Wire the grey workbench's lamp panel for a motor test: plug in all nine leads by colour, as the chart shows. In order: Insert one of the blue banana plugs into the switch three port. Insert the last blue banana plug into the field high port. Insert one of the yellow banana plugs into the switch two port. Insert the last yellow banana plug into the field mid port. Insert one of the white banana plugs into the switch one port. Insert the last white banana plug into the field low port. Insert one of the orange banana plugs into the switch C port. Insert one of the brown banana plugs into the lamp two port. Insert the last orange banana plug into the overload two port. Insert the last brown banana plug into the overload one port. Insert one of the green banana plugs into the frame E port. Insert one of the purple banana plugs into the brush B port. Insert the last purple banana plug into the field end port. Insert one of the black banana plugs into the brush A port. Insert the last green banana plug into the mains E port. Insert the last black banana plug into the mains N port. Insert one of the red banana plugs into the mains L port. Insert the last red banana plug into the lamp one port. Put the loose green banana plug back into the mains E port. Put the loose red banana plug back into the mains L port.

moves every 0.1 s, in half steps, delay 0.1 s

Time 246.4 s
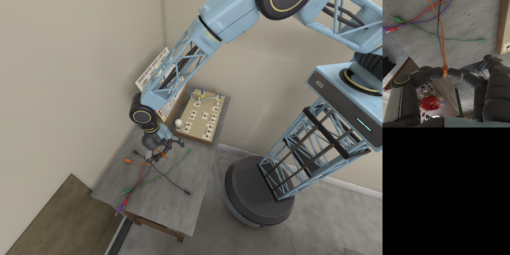C552 R478670345514599496567493574007t500482657i530594677m500512660r470594677e549520362

R430408523512502511500t500504498i500501500r500501500
R430408523512502511500t500503499e514472489
R432406524512502513500t500504498m500493496
R436408524512502513500t500504499m500495498
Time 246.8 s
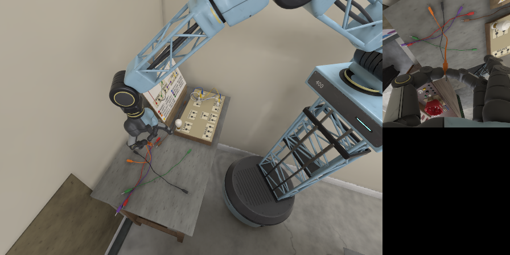C552 R463651349506600503569493572000t500484656i530595676m500507657r470595676e552514359

R448414523512500511500t500504499m500496499
R467422521512500511500t500501502i500530480m500501503r500530480
R489434521512502511500t500504502m500501503
R512448522512502511500t500504501
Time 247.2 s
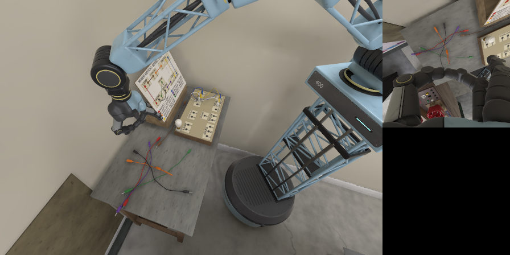C552 R456635354499599511570493571000t500486658i530616664m500507659r470616664e556507356

R514470512t500505500i500509493
Rt500502498i500501500m500497498r500501500
Ri500494505m500496498r500494505
Ri500494505r500493506
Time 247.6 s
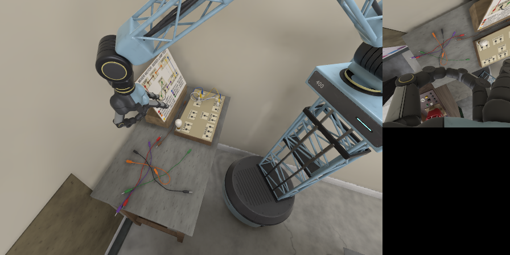C552 R457631356496599514571493571000t500488658i530623659m500507660r470623658e559503354

Rt500502499i500494505r500492506
Rt500502499i500493505r500493505
Ri500493505r500493505
R500502500500498500500i500496503m500498499r500496503
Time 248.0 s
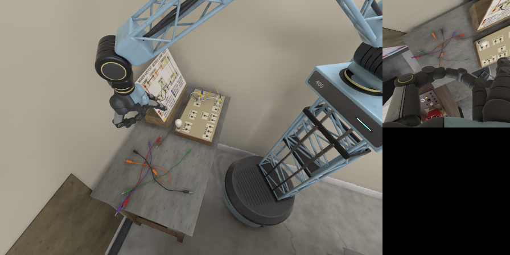C552 R457631356496599514571493571000t500487658i530614665m500507660r470614665e559503354

R500506500500492500500t500497500i500503498m500504500r500503498
R497514501501482498500t500491499i500509493m500512500r500510493
R492528503501468498500t500489500i500510491m500514500r500512491
R490540502502456496500i500508493
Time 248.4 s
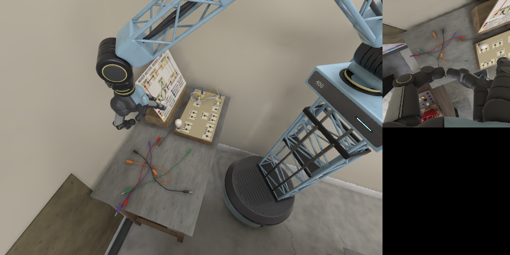C552 R456634356495599514561492579012t500481658i530620661m500516660r470621660e558504355

R489548504503446495500
R488552501503442495500
R487554503504440496500r500501499
R487556503504440497500
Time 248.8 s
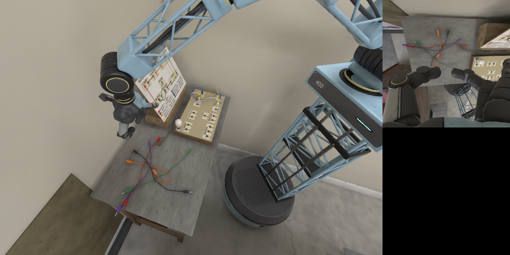C552 R454644356493599515525487596022t500476658i530625656m500521660r470624658e554511359

R487552503504440497500
R489552504504440496500e484532528
R487552503506440496500r500502498e481536529
R487556504506440496500e483538525
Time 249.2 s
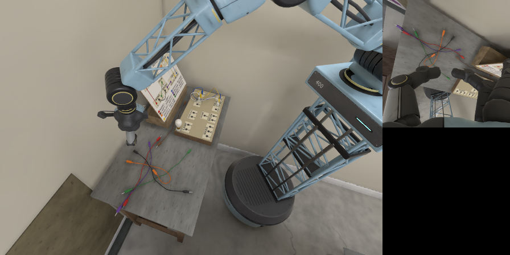C552 R451655357490598515482483597022t500476658i530625656m500521660r470623659e550518364

R486554502505438498500
R487554503506440496500
R487552503508440497500
R489554504508440497500
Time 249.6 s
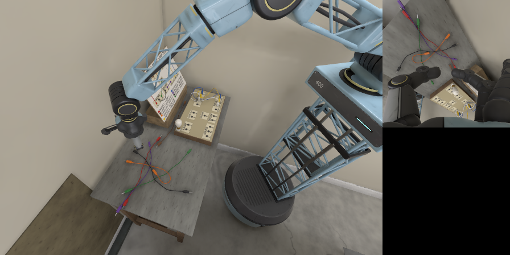C552 R448666357486598515442480579022t500476658i530625656m500522660r470623659e546527367

R488554501507440499500
R489552504508440497500
R488552501510440498500
R488554501510440498500
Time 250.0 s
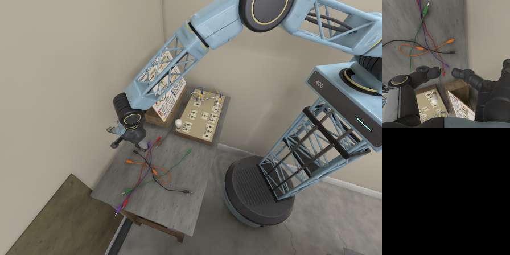C552 R446677357482597514414477545022t500476658i530625656m500522660r470623659e544535370

R491556500510440498500
R492552503512440499500r500503497e490542520
R492552503512440499500
R490552502512440499500
